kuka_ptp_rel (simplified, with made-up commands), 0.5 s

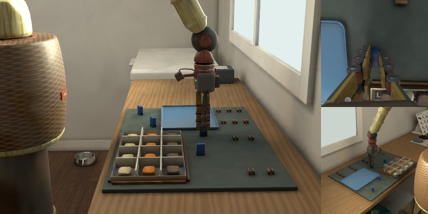R joints 0 46 37 69 0 28 -7, 656 1 50, 0 0 -100, 12 -99 0, 12. Torso joints 423. Camera 583 -1283 487, -5 96 -28, 100 5 -2

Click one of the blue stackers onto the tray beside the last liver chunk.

PTP_REL {A1 0.00, A2 -2.93, A3 -0.11, A4 1.94, A5 -0.16, A6 1.16, A7 -3.00}
GRIP(0.0)
